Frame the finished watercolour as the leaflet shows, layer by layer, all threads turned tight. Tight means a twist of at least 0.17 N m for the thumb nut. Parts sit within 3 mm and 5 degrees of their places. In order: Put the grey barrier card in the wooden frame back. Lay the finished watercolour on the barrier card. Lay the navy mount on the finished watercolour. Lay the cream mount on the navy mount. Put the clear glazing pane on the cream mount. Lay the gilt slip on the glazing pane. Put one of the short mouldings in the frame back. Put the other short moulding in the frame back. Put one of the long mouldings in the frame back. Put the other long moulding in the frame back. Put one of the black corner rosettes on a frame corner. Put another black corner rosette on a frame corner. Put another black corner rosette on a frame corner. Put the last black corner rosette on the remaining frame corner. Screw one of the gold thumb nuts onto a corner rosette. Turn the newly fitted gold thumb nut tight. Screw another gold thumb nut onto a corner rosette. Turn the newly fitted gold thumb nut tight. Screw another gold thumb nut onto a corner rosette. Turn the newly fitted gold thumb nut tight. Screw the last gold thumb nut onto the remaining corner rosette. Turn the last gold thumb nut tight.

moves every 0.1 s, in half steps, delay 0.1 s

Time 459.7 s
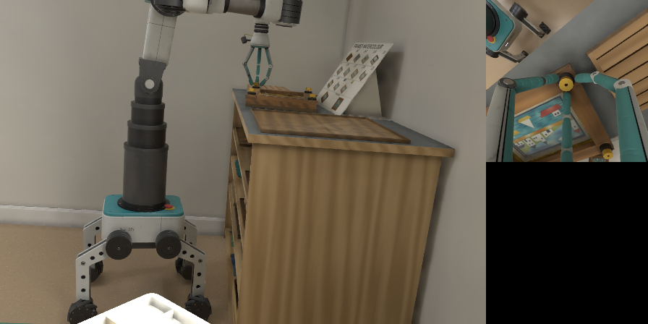C514 R520541761500600500584500554032t500477700i519511700m481511700e534473673

R497498503499356499500
R497498503499396499500
hold
R496498501500480500500
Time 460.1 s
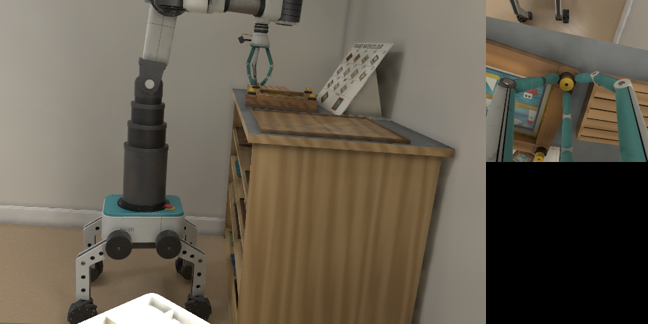C514 R520541761501600500522500597032t500477700i519511700m481511700e534472674

hold
hold
hold
Rt500505500i495497500m505498500
hold
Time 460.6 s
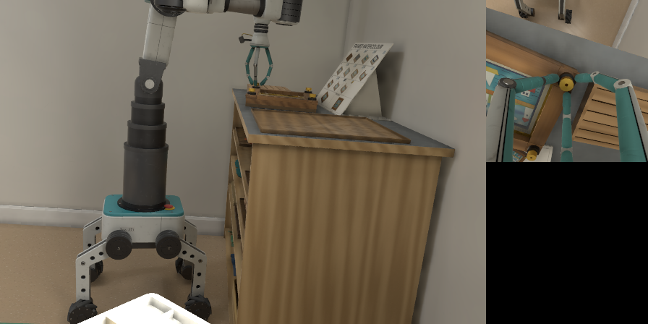C514 R520541761500600500520500598032t500477700i519511700m481511700e534472674

Rt500505500m504498500
Rt500501500i495497500m504497500
Ri499499500m504497500
Rm504497500
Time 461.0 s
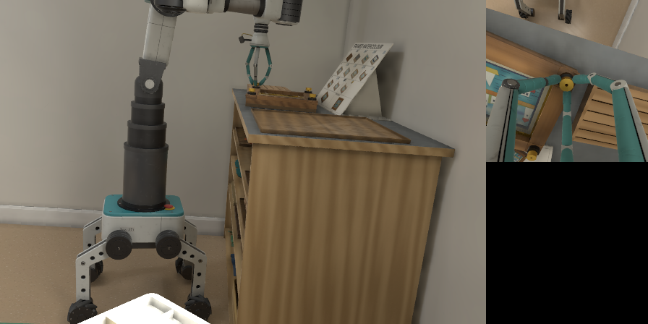C514 R520541761500600500520500598022t500481700i515509700m487508700e534472674

R499500501t500505498i494496497m504498498
Rt500510497i488493495m509495496
Rt500511497i487492495m510494496
Rm511494496
R499498501500526500500i488493496
R499498501500574500500t500509497
R500498500500618500500e500512500
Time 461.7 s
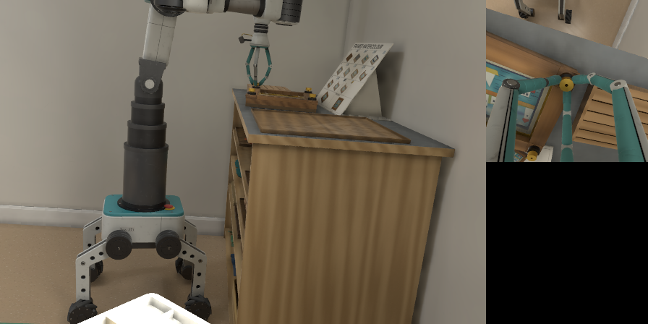C514 R520541761500600500523500597019t500483699i514508699m487508699e534472674

R500498500500644500500
R500498500500652500500
R500498500500654500500t500510497i486494495m509492496
R499498501500654500500t500511497i484493495m510491496
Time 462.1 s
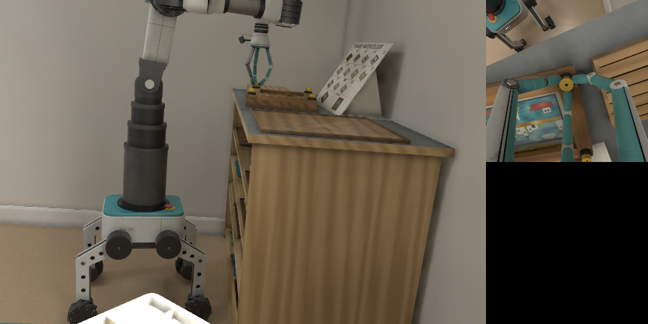C514 R520541761500600500582500557019t500483699i515507700m488508699e534473674

R499498501500652500500t500513496i483492494m512490495
R497498500500652500500i483492494m513490494
R497498500500654500500m514491494
R497498500500654500500i484491494
